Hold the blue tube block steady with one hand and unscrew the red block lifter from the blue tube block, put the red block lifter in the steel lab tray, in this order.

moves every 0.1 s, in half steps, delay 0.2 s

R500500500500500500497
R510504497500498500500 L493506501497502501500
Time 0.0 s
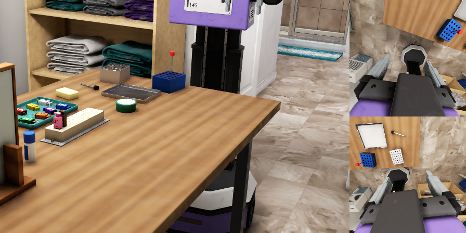C520 R437555717500600500405500531094e421532793 L562567696500600500405500531094e634506739

R523512490500496500493 L484518502491502505500
R544526481500490500500 L467536506481506510500
R565538472500484500492 L451554508473508513500
R586548464500480500500 L438568509465510516500
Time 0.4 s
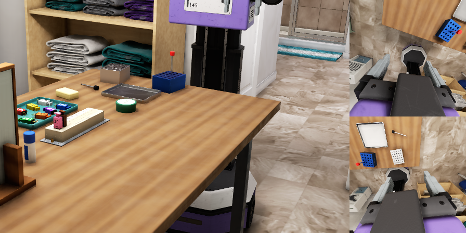C520 R440556716500600500404500529085e421533791 L560569697498600496405499532094e635507738

R601558459500478500492 L426576511461512521500e492512482
R609562455500476500500 L422580512457514521500e483510478
R614564453500474500492 L417582514456514523500
R614564453498474499500 L417582514456514523500
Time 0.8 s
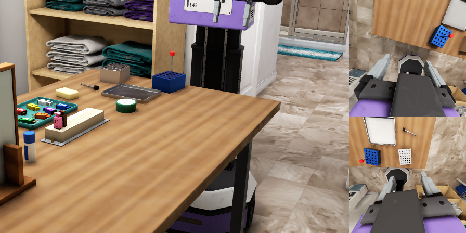C520 R455565709500600501402500518069e425537782 L549581698488596476407498538094e633508736

R614564453498474499492 L416582516455514525500e432494470
R614566453498476499500 L417582518456516523500e418502463
R614564453498476499492 L416582520456516523500e405518451
R614564453498474499500 L416582520456516523500e397538439
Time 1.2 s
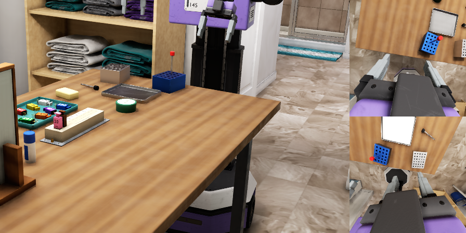C520 R474576702500600501400500503053e432542771 L536595700475585455411498545094e623507731

R612564452498474499494 L416580520457514526500
R607562455498476499500 L418574521457514526500
R596556459500478500500 L423566519462514524500
R578546467500482500500 L437554518468512520500
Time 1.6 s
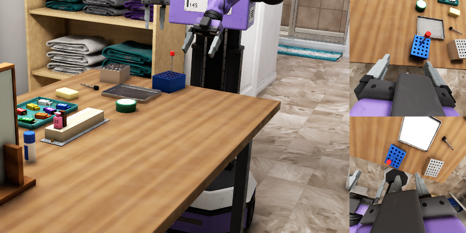C520 R492586694500600500401500489039e444547760 L523608703462569438415499552094e605515721

R560532475498486499500 L451540515474510516500
R538520485 L470526511483506510500
R518510492498496499497
hold
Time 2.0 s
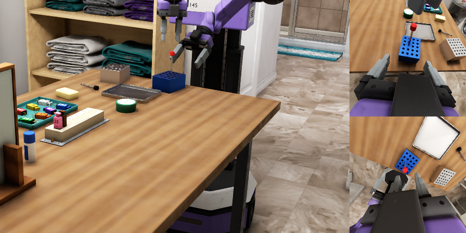C520 R503593689500600500402500480039e453550755 L514616705452555431418500557094e592526716

R501500498
hold
hold
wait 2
R500510500 L495508491
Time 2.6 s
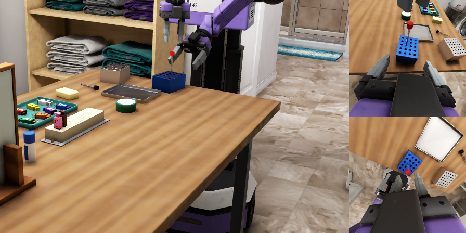C520 R504593689500600500402500480036e454550755 L513617705451553431418500558094e591527715

R500522500 L488516482
R500538500 L479528468
R500546500 L473534459
R500552500 L469538455
R500550500 L470538458
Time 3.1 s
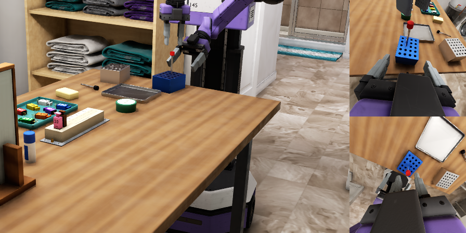C520 R504597689500600500402500480036e453553755 L511619702451553431418500557094e589530715

R500542500 L474532464
R500532500 L483526474500502500500
L489514485
R500508500
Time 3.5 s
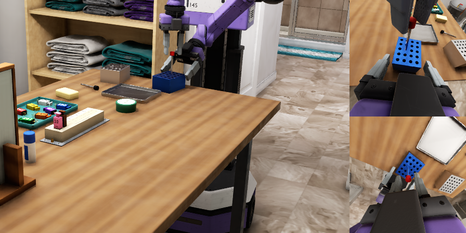C520 R504605689500600500402500480036e453557755 L506625695452553430418500557094e586535714

hold
L500500500500500500460
L500500500500500500460
L500500500500500500460
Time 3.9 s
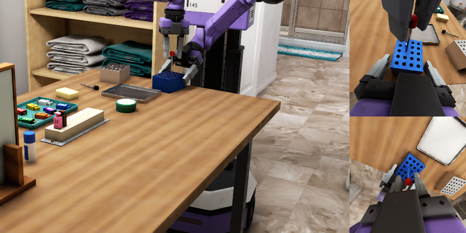C520 R504606688500600500402500480036e453558755 L505627694451553431419500558094e586536714

L500500500500500500490
L500500500500500500490
L500500500500500500490
L500500500500500500490
hold
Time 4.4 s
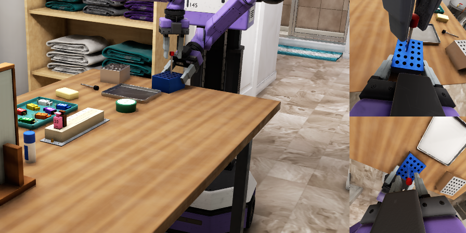C520 R504606688500600500402500480036e453558755 L505627694451553431419500558075e586536714

hold
hold
hold
R497498501
R496498500500500500465
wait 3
R500498500500492500500
R500498500500454500500
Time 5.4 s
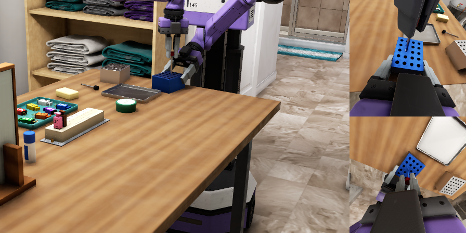C520 R503606689500600500402500480015e453558755 L505627694451553431419500558075e586536714

R500498500500408500500
R500498500500372500500
R500498500500358500500
R500498500500354500500
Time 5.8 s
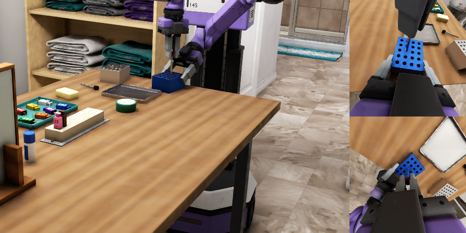C520 R503606688500600500418500443015e452556755 L505627694451553431419500558075e586536714

R500498500499354502500
R500498500499354502500
R500498500499354502500
R500498500499354502500
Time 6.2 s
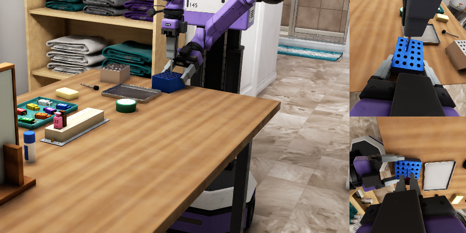C520 R503606688500600500486500401015e452551755 L505627694451553431419500558075e586536714

R500498500500354500500
R500496500500354500500
R500496500500352500500
R499496502499352502500
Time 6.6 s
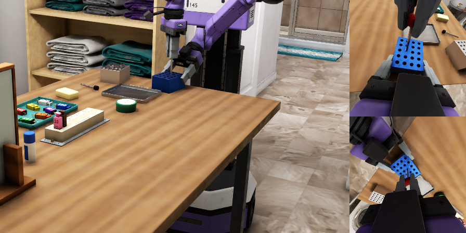C520 R503606688500600500564500423015e453548755 L505627694451553431419500558075e586536714

R499496502499352502500
R499496502500354500500
R499496502500354500500
R499496502500354500500
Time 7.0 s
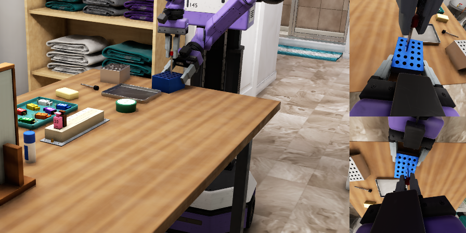C520 R503606688500600500600500496015e453545755 L505627694451553431419500558075e586536714

R501496503500354500500
R500496500500354500500
R500496500500354500500
R500496500500352500500
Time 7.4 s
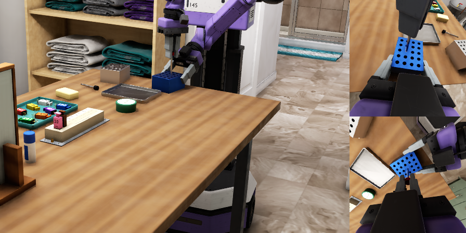C520 R503606688500600500571500571015e454542756 L505627694451553431419500558075e586536714

R499496502500352500500e502492501
R499494502500352500500
R499494502500354500500
R500494500500354500500
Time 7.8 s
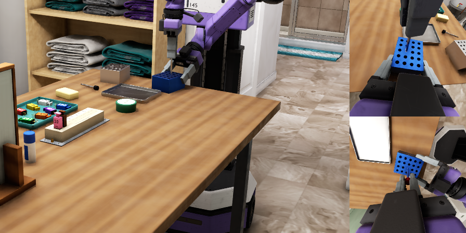C520 R503606688500600500494500600015e454541756 L505627694451553431419500558075e586536714

R500494500499354502500
R500494500499354502500
R500494500500360500500
R500494500500400500500
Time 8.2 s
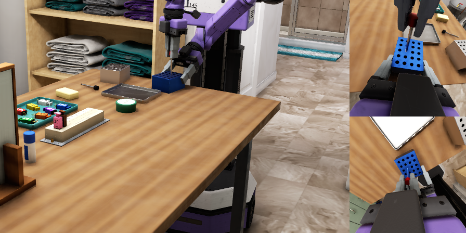C520 R503606688500600500423500563015e455539756 L505627694451553431419500558075e586536714

R499494502500444500500
L499500502
hold
hold
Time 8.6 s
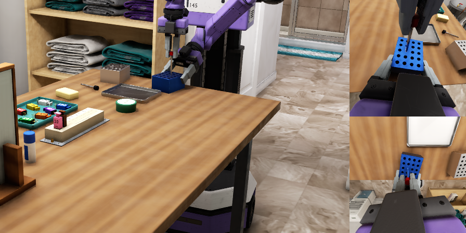C520 R503606688500600500403500524015e455538756 L505627694451553431419500558075e586536714

hold
R502496501500500500513
R502500501500508500500
R501502503500544500500
R499506502500588500500
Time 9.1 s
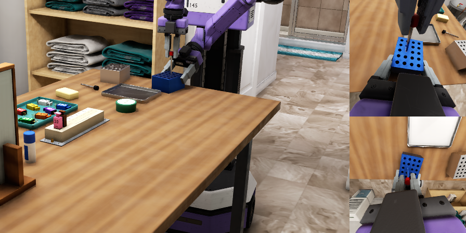C520 R503605688500600500403500524028e455538756 L505627694451553431419500558075e586536714

R500502500500622500500
R500502500500636500500
R500500500500638500500
R500500500500640500500
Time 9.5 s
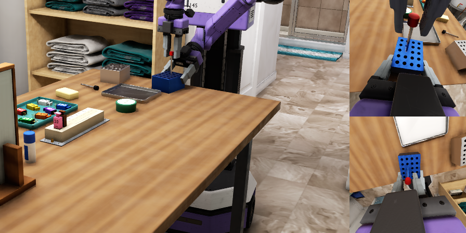C520 R504606688500600500425500566028e455539756 L505627694451553431418500558075e586536714

R500498500500640500500e494518500
R499500502500640500500
R499500502500640500500
R499500502498640499500
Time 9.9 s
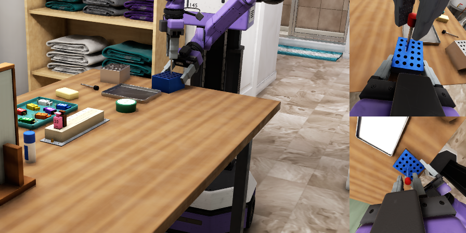C520 R504606688500600500494500600028e454541755 L505627694451553431418500558075e586536714

R500500500498640499500
R500500500500640500500
R500500500500642500500
R500498500500642500500
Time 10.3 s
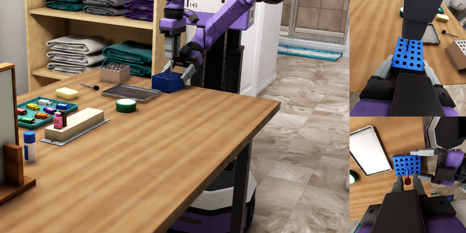C520 R504606689500600500567500574028e453543755 L505627694451553431418500558075e586536714

R500500500500640500500
R500500500500640500500
R500500500500640500500
R500500500500640500500
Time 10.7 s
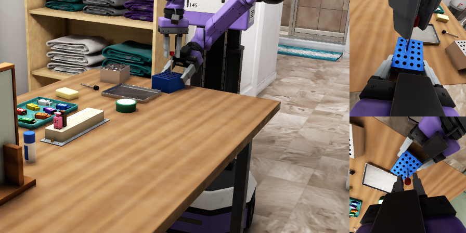C520 R504606688500600500600500504028e453545755 L505627694451553431418500558075e586536714

R499500502500640500500
R499500502500640500500
R499498502500640500500
R500500500500640500500
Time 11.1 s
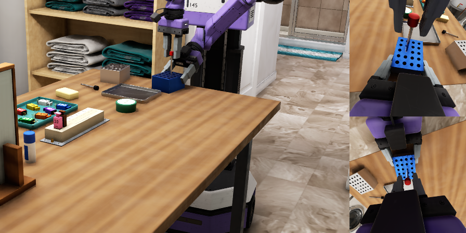C520 R503606688500600500572500431028e453548755 L505627694451553431418500558075e586536714

R500500500500640500500
R502500501500640500500
R502500501500642500500
R500500500500642500500
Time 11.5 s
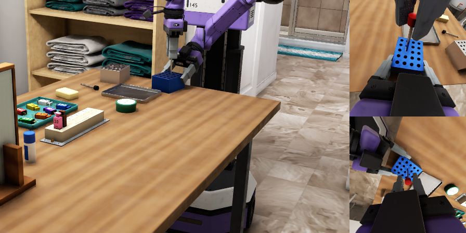C520 R503606688500600500501500400028e452551755 L505627694451553431418500558075e586536714

R500498500500640500500e498528499
R499500502500632500500
R499500502500596500500
R499500502500554500500
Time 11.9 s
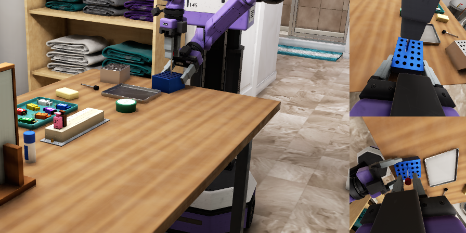C520 R503606688500600500429500430028e453555755 L505627694451553431418500558075e586536714

hold
R500500500500504500472
R500500500
hold
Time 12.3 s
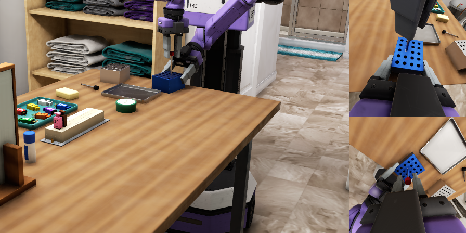C520 R503606689500600500410500456028e452556755 L505627694451553431418500558075e586536714

hold
R502500501500492500500
R502500501500454500500
R502500501500408500500
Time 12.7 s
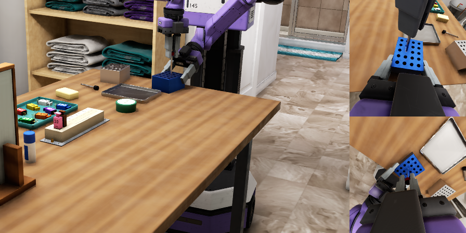C520 R503606688500600500410500456015e453556755 L505627694451553431418500558075e586536714

R502500501500372500500
R500498500500358500500
R500498500500354500500
R502498501499354502500
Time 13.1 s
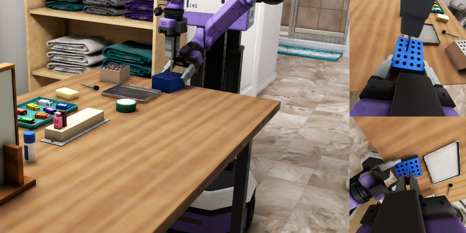C520 R503606688500600500450500413015e452553755 L505627694451553431418500558075e586536714

R502498501499354502500
R502498501499354502500
R502498501500352500500
R502498501500352500500
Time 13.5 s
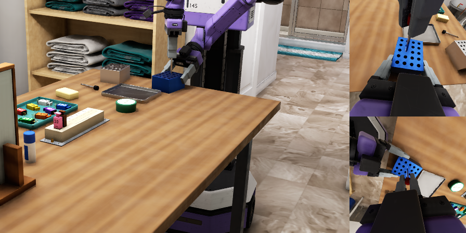C520 R503606688500600500531500405015e453549755 L505627694451553431418500558075e586536714

R502498501500352500500
R501498503500354500500
R501498503500354500500
R499498502500354500500
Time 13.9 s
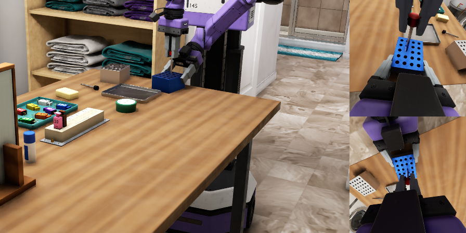C520 R503606688500600500591500459015e453546755 L505627694451553431418500558075e586536714

R500498500500352500500
R500496500500352500500
R500496500500354500500
R500496500500354500500
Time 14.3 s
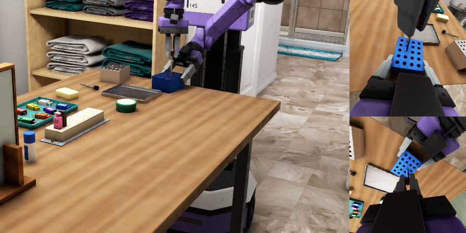C520 R503606688500600500591500540015e454543755 L505627694451553431418500558075e586536714

R500496500500354500500
R499496502500352500500
R500496500500352500500
R500496500500354500500
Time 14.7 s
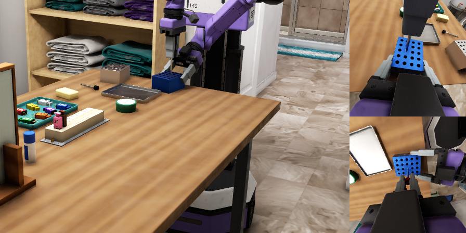C520 R503606688500600500532500595015e454541756 L505627694451553431418500558075e586536714

R500496500500354500500
R500496500500354500500
R500496500500354500500
R500494500500352500500
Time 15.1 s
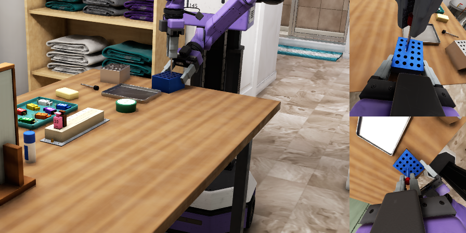C520 R503606688500600500451500587015e455539756 L505627694451553431418500558075e586536714

R500494500500352500500
R500494500500360500500
R500494500500400500500
hold
